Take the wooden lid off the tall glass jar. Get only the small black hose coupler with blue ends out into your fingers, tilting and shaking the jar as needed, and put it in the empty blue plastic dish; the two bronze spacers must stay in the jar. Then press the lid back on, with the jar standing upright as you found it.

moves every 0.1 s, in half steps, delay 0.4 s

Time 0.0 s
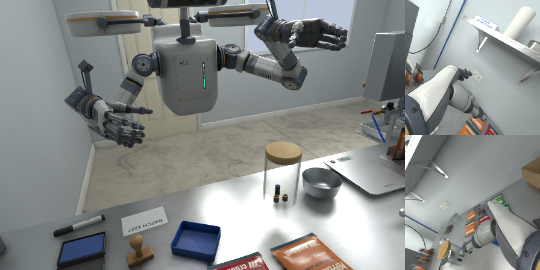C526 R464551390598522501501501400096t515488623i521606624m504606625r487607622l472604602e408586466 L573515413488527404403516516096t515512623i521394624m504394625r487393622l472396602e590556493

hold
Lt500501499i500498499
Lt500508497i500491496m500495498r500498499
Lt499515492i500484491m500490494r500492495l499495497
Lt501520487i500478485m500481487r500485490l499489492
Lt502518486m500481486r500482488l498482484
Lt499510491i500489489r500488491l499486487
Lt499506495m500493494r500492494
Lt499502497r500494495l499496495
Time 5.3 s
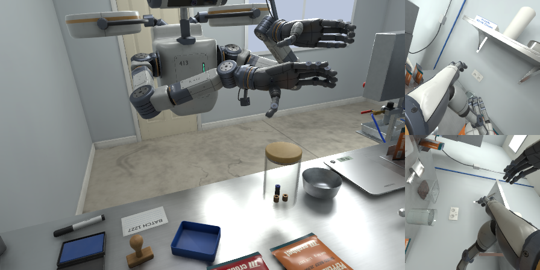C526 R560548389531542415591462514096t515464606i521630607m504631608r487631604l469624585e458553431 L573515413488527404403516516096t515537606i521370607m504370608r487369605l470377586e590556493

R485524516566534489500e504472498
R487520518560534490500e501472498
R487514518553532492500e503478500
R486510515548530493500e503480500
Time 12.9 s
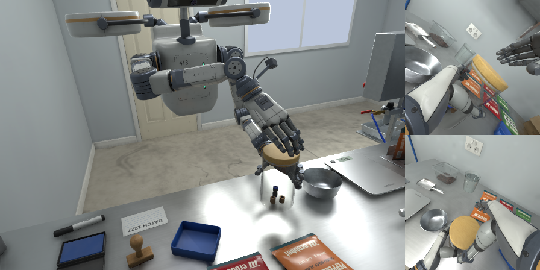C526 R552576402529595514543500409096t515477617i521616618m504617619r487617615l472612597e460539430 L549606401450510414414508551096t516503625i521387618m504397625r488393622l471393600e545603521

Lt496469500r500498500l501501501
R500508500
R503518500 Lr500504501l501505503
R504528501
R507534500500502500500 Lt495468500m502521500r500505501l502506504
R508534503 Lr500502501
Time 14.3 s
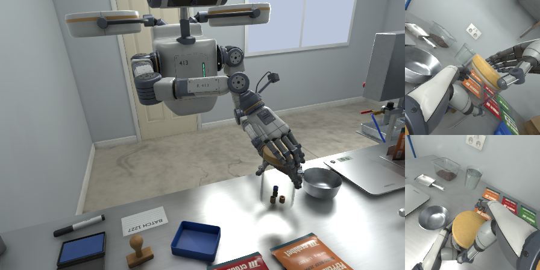C526 R554586402529595514542500409096t515477617i521616618m504617619r487617615l472613596e462543431 L549606401450510414414509550094t516503625i521391619m504397625r488395622l472393601e545603521

Rt500505503l500489508 Lt495468500m501521500r500504501l501504502
Ri500495503m500495503r500495503
Ri500494504m500495503r500495503l500496503
Ri500494504m500496503r500495503l500497501 Ll501502501
Rt500505503i500494503m500495503r500495503
Ri500493503m500495502r500495502l500495502
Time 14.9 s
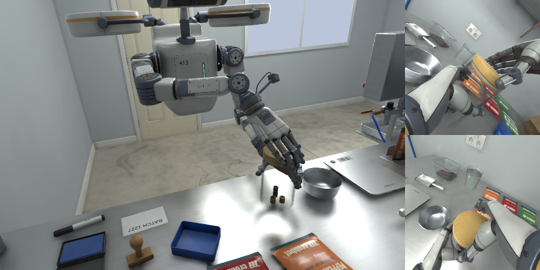C526 R554586403529595514542500409096t515480618i521614620m504613621r488615617l473605602e462543431 L549606401450510414414508551094t515503625i521392619m504397625r488395622l472394601e545603521

Rt500505503i500494502m500494501r500494501l499494502
Rt500506502i500495501m500495500r500495500l499494502
Rt500506502i500495500m500496500r500495500l499494501
Rt500501501i500501500m500496500r500495500l499497500 Lt498469500l500502501
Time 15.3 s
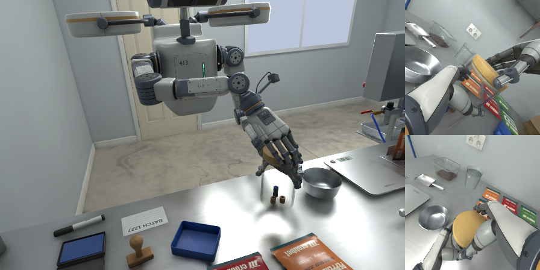C526 R554586403529595514542500409096t515483621i521607624m504608625r488609621l473597606e462543431 L549606401450510414414508551094t514503624i521392619m504397626r488395622l472394601e545603521

Rm500495500r500495500l499500499
Rt500509503i500495501m500499500r500495500l499511497
Rt500526505i500484502m500495500l499513496
Rt501543504i500477502m500491501
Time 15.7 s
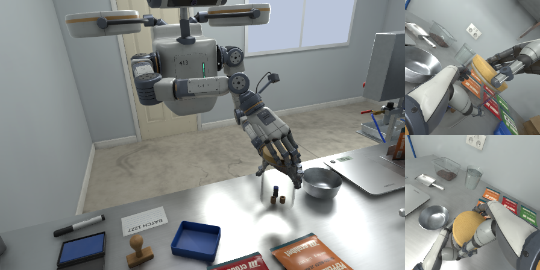C526 R554586403529595514542500409096t515487623i521601625m504602625r488602622l473586610e462543431 L549606401450510414414508551094t513503624i521392619m504397626r488395622l472394601e545603521

Rt502549502i499476501m500488500
Rr500493501l500501500
Ri499476502m500487501l500499501
Rt501545501m501486500 Lt499470500m501522500r500505501l499502501
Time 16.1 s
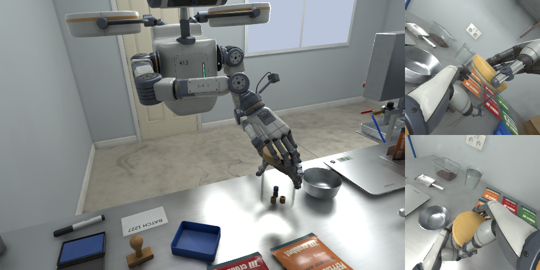C526 R554586402529595514542500409096t515488623i521601626m504601625r488597622l473590609e462543431 L549606401450510414414508551093t514503624i521392619m504397626r488395622l472394601e545603521

hold
Rl500501499
hold
R501498498 L500502500t499471501r500503501l500501501
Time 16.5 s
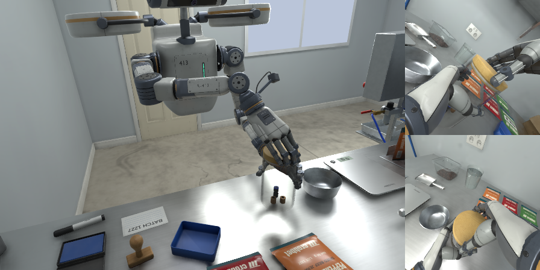C526 R554586403529595515542501409094t515491624i521600625m504601625r487597622l472595607e462543431 L549606401450510414414508551093t514502624i521392619m504397626r488395622l472394601e545603521

R501494498 L500504500
R501486498
R501478498
R500482500t499544502 L500504500
R500484500 Lt500470500r500505501
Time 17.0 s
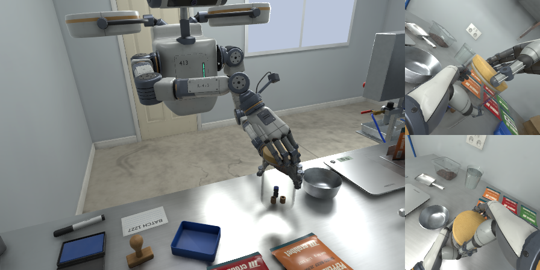C526 R554586403529595514542501409094t515491624i521599625m504601625r487596622l472595606e462543431 L549606401450510414414508551092t514501624i521392619m504397626r488396622l472395601e545603521

R500486500
R501490498
R500494500 Lr499503501
R500498500
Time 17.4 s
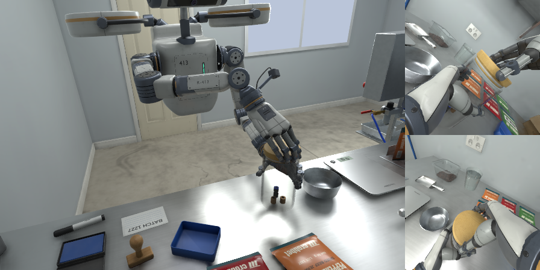C526 R554582402529595514542500409094t515491624i521600625m504601625r487596622l472595606e462542431 L549606401450510414414509551093t514503625i521392619m504397626r488395622l472394601e545603521

hold
hold
R486494499 Lr500505501
R468490496 L500502500
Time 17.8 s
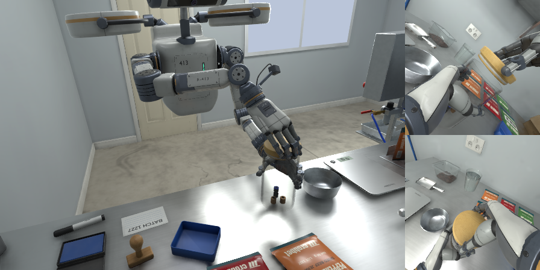C526 R554580402529595514542500409094t515491624i521599625m504601625r487596622l472595606e462541431 L549606401450510414414509551093t515502624i521392619m504397626r488396622l472394601e545603521

R442490494500504500500
R422494494500506500500 L500500500r500503501
R406502492500508500500e412502491
R404512491500510500500e410500497
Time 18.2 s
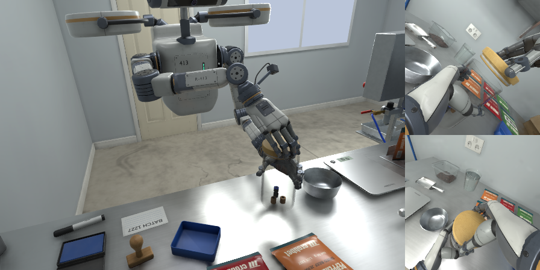C526 R552579402529595514542500409094t515491624i521599625m504601625r487596622l472595606e461541430 L549606401450510414414509551093t515502624i521392619m504397626r487396622l472394601e545603521

R419528494502510501500
R436544499502510501500 Lr500505501l500501501
R458568503502510501500
R476588505500510500500
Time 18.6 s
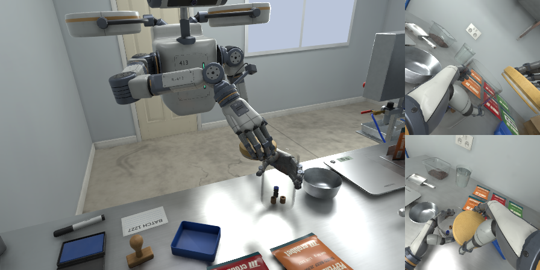C526 R534579401530595512537500407094t515491624i521599625m504601625r487596622l472595606e445541428 L549606401450510414414509551093t515502624i521392619m504397626r488395622l472394601e545603521

R487596508500508500500 Lt499471501m501522500r499503501l500505503
R492594507500508500500
R494592505e504540511
R496586505500502500500
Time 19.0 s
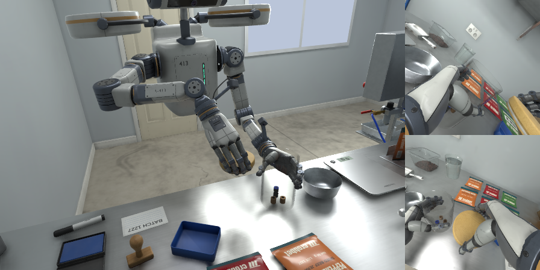C526 R522591401531595510529500404094t515491624i521599625m504601625r487596622l472595606e432545429 L549606401450510414414509551093t515502624i521392619m504397626r488396622l471392600e546603521

R499576502
R499562502t499543502i498476502m501486501r501493500 Lr500504501l501502501
R500544500
R500528500
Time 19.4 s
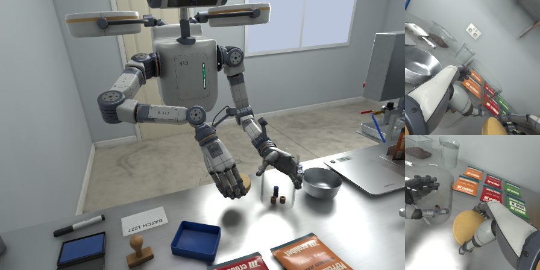C526 R520611402532595508525500403094t515491624i521599625m504601625r487596622l472595606e431556432 L549606401450510414414509551093t515503624i521392619m504398626r487396622l471394601e545603521

R500516500
R500508500
hold
hold
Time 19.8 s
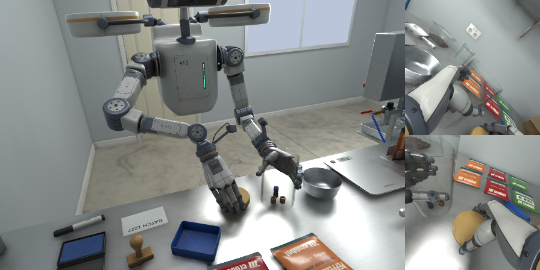C526 R520624402532595508525500403094t514491624i521599625m504601625r487596622l472595606e433563434 L549606401450510414414509551093t515503624i521392619m504398626r487396622l472394601e545603521

R499504502t499521504i499488502m500493501r501496501
R499502502t500499500i500499500m500499500r500499500
Rt500498499i500502500m500502500r500502500l500501500
R499500502t500497499i500504499m500504500r500504500l501502500
R499496502t500494497i500511496m500511497r500512498l501509496
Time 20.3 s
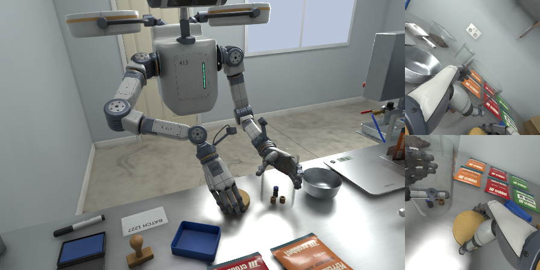C526 R520624402532595508525500403095t514490624i521600625m504601625r488596621l472595606e433564435 L549606401450510414414509551093t515503624i521392619m504398626r487396622l472394601e545603521

R498490499t500487492i500515492m500513494r500518495l500518488 L502498501
R492476497t500490494i500511494m500510495l499515490 L506486502
R486462495502500497500t500496497i500505497r500508497l499510493e478472493 L509470504
R478450493503500490500 L514452505
R469444492504500481500t501502501l500502499 L518444506
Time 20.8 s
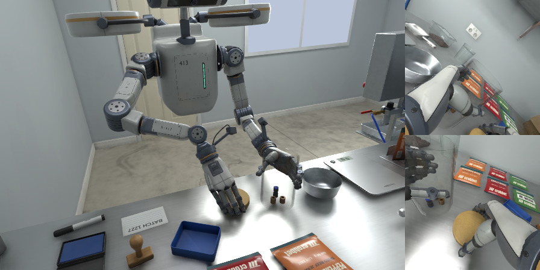C526 R520624402531595508524500403096t515486622i521604624m504605625r488601621l472599605e433564435 L549606401450510414414509551093t515503624i521392619m504398626r487396622l472394601e545603521

R463440490506500475500t499501500 L514452505e546484505
R460440487507500470500t502500500 L509466504t501470501i500505502m501523500r501505501l499500500e533488502
R466452489506500475500t501500500 L504482501e517494500
R476466495505498484500t500500501 Le506498499
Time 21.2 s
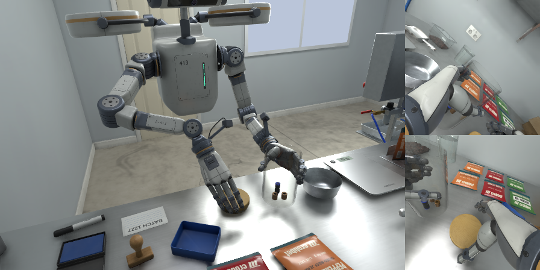C526 R517616401535593509524500403096t515478617i521615618m504615620r487616617l472613596e428559434 L551601402450510414414508550093t514503624i520392619m504397626r487396622l472395601e550602522

R490484497503498490500t499500500
R497496500501500496500 L502500501
hold
R500500500
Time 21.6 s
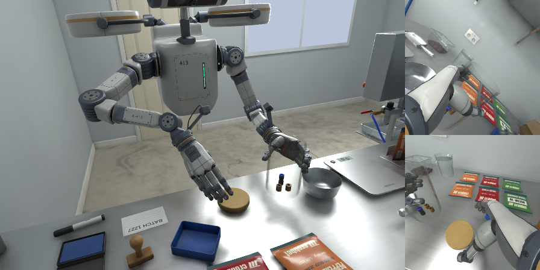C526 R509603399553583514525500403096t516479618i521615619m504615620r487616617l472613596e412554438 L554594403450510414414508551094t513503624i520392619m504397626r487396622l471394601e558599523

hold
Rt500501501i499498502m500493501r500498500 Lt502470501r501504501
Rt500503503i497496503m500467499r500477503l500491506
Rt500508504i495493504m501438478r501440490l503460511
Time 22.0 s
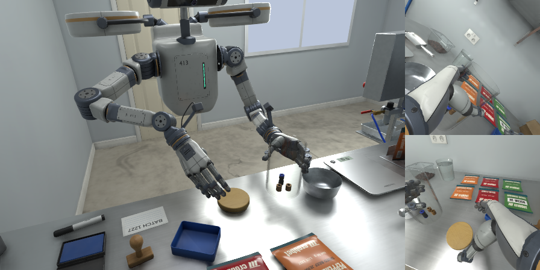C526 R508602399556582514525500403096t515479618i521615619m504615620r487616617l472613596e411554439 L554594403450510414414508550094t513503624i520392619m504397626r487396622l471394601e558599523

Rt500508504i495492504m502440463r502432465l506432492
Rm503462460r502450449l506437463
Rr502480459l507465456
hold
Rm500499494
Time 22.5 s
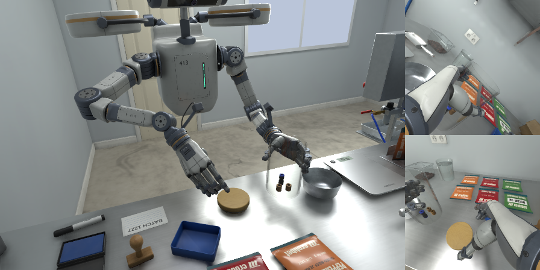C526 R508602399556582514525500403090t515483621i517611622m503567611r488574616l473589607e411554439 L554594403450510414414508550094t514503624i520392619m504397626r487396622l471394601e558599523

Rr500500498
Rt500504501i500498501l500501496
R498496499t500517501i500488501 L499496502501500498500
R497492498502500497500 L497496500503500492500
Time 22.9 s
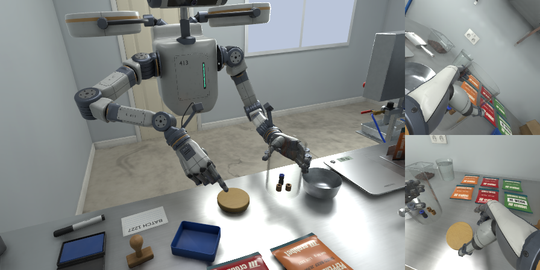C526 R508602399556582514525500403071t515488623i515604624m506544578r490540567l479538563e411554439 L554594403450510414414508550094t514503624i520392619m504397626r487396622l471394601e557599523

R495484494505500494500t500514500i500488500 L493494500505502486500
R493476490504500491500t500513500i500489500 L490492500507502480500
R490470487506498489500t500515500i500488500 L487490498509502474500t502469501m501523500r501505502l500499500
R488468486507498488500t500515500i500488500 L487488498512502471500
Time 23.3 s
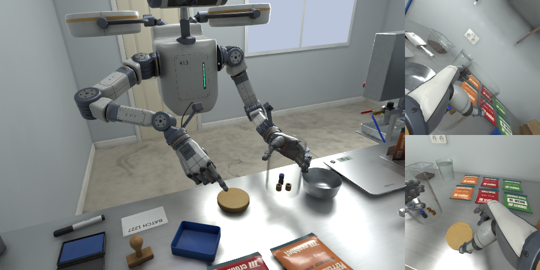C526 R508601398556582515525500403058t515497624i515596626m506544575r490540566l479539560e411554439 L554594403450511414414509551094t514503624i520392619m504397626r487396622l471394601e558599523

R491468486507500488500t500511500i500489500 L486488499513502470500i500505501r501506502l501501500e542476487
R491468486507500488500t500508500i500488500 L486490499513504470500e542474484
R490468487507498488500t500507500i500488500 L484490498513504470500e536476482
R490468487507498488500t500508500i500487500 L484490498513502470500e530478480
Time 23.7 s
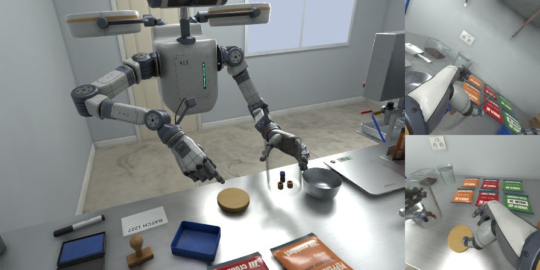C526 R507596396562577518526502403033t515515624i515582626m506544575r490540566l479539560e409552439 L551593402452524415417519552094t514503624i520392619m504397626r487396623l471394601e562597522

R490468487507500488500t500509500i501488500 L484490498511502468500e527478478
R491472488507500488500t500509500i500494500 L486488499511504468500
R496478492506498489500t500501500i500496499 L486490499513504470500
R499484494503500492500t501511496i502486495m500500498r500501498l500500499 L486490499513504470500
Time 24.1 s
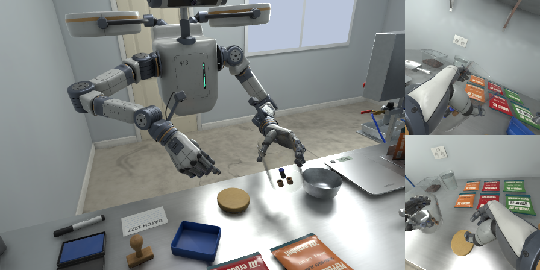C526 R505589394568569523527505404016t515525624i515568626m506544574r490540566l479539560e407549440 L548592402458542419424532556093t515503624i520392619m504397626r487397623l472395601e570592519

R506494499502500497500t500501500i500498500m501500500r500501500l500499500 L483490500513502470500
R510500503t501512496i502489496m500500498r500500499l500500499 L483490500513502470500t498469501i502504502r501506501
R512502504t502520492i503483491m500500497r500500497l500500497 L484490498513504470500
R512502504t500497501i500503501m500500501r500500501l501500500 L484490498513504470500
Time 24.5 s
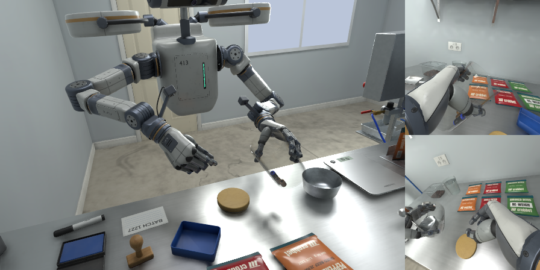C526 R504583391574562526528507404003t515533624i516559625m506544574r490540566l479539560e405548441 L546590402468557425434544561093t516503624i519392619m504397626r487397623l472395601e575588513

R514504505t500497501i499504501m500500499r500500499l500500499 L481490498511502468500
R514504505t499496501m500500499r500500499l500501499 L481490498511502468500
R511504506t499497502i498505502m500500501r500500501l500500501 L484490498513504470500
R511504506 L484490498513504470500t497469500i502505502r501505501e498484463
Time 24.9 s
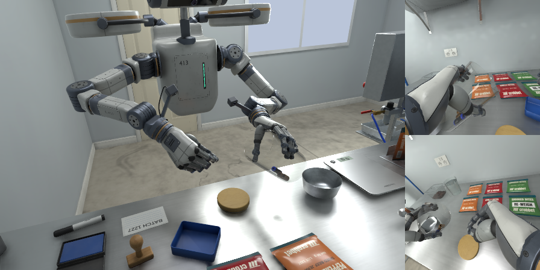C526 R506582392574562527528507404000t516541622i518550623m506544572r490540564l478539558e406548440 L543589401481570431447552567094t516503625i520391619m504397626r487397623l472395601e577585507

R512504504t500499501m500500502l500500502 L484492498513502470500e495486464
R512502504i500501500m500500501l500500501 L482492497513502470500e490488463
R512502504 L484492498512504471500e490490467
R512502504 L486492499510502473500e490490470
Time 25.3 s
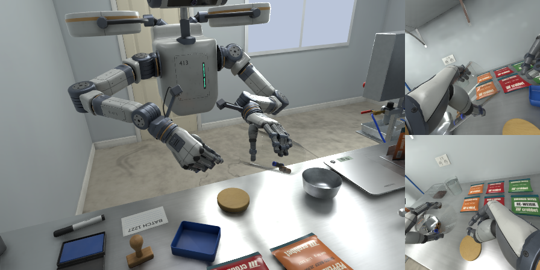C526 R509583393574562527528507404000t515536624i516556625m506543572r490540564l479539558e408548439 L540588401497578437461557572094t516503625i520391619m504397626r487397623l472395601e576583500

R509502504 L490494500508502479500t496469500r501505501
R506502502 L491494498505502486500
L494498501503500492500
hold
